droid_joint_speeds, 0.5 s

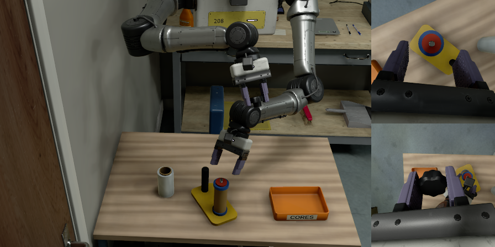R joints 89 20 -78 86 -116 78 -117, 654 -23 1335, 53 20 -82, 10 -98 -17, 38. L joints 42 2 -53 79 -154 70 15, 592 -84 1052, 45 -36 -82, -62 -78 1, 69. Torso joints 549. Base. Camera 1683 -249 2004, -81 3 -58, 4 100 -1

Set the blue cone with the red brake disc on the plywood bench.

[0.00, 0.00, 0.00, 0.00, 0.00, 0.00, 0.00, 0.67, 0.05, -0.03, -0.06, -0.16, 0.03, -0.12, 0.00, 0.26, -0.002, 0.000, 0.000, 0.000]
